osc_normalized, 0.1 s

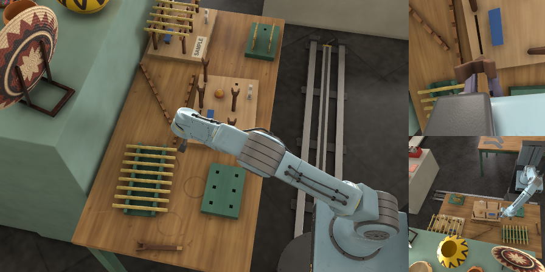R 647 -284 123, 3 -56 -83, -100 -7 0, 15. Base. Camera 453 476 1294, 10 -52 -85, -98 -19 0

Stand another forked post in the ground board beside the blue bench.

[0.000, 0.001, -0.014, 0.000, 0.000, 0.000, 1.00, 0.000, 0.000, 0.000]
